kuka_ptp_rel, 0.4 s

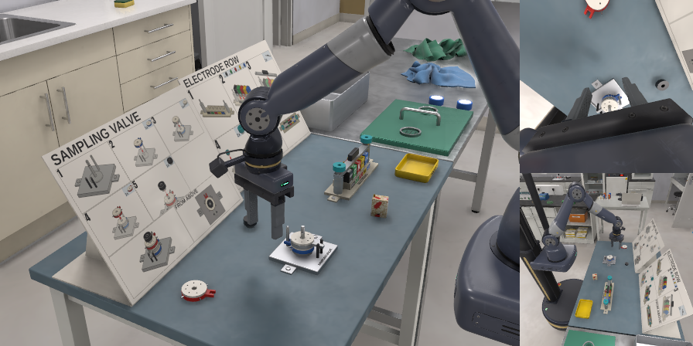R joints -20 44 82 1 55 -51, 516 165 98, -1 0 -100, 94 -34 -1, 59. Torso joints 504. Base. Camera 73 940 666, 45 -77 -46, -87 -50 -2

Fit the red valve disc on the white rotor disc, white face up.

PTP_REL {A1 -4.08, A2 5.79, A3 -11.24, A4 -0.17, A5 5.34, A6 -44.67}
